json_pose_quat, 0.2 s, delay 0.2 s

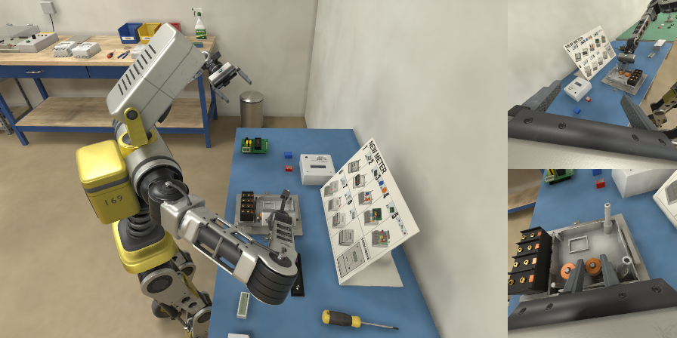R 410 -159 919, 39 66 -64, 86 -51 0, 29. L 483 270 1208, 24 -90 -36, -90 -8 -42, 110. Base. Camera -18 -762 1737, 38 67 -64, 87 -49 0
{"right": {"position": [0.410, -0.159, 0.919], "rotation": [0.212, -0.786, -0.450, -0.367], "gripper": 0.029}, "left": {"position": [0.483, 0.270, 1.208], "rotation": [0.233, 0.519, -0.639, 0.518], "gripper": 0.110}, "base": [0.000, 0.000, 0.000]}

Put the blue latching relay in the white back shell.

{"right": {"position": [0.410, -0.159, 0.931], "rotation": [0.212, -0.787, -0.449, -0.366], "gripper": 0.044}}
